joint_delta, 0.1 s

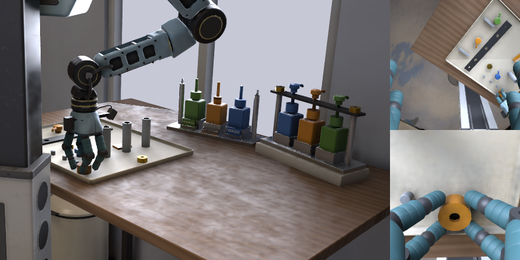R joints 52 34 -131 126 -158 71 66, 127 -122 25, 0 0 -100, -61 -79 0, 18, tips 19 -17 130, 19 17 130, -19 17 130, -19 -17 130. L joints 114 38 -96 95 -70 98 -33, 472 145 453, 0 0 -100, 0 -100 0, 112, tips 19 66 131, 19 -66 131, -19 -66 131, -19 66 131. Torso joints 841. Base. Camera -1075 -464 478, 96 7 -28, 9 -99 6

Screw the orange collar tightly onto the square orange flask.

R500500500500500500500495t500502501i500498501m500497501r500503501 B500500500
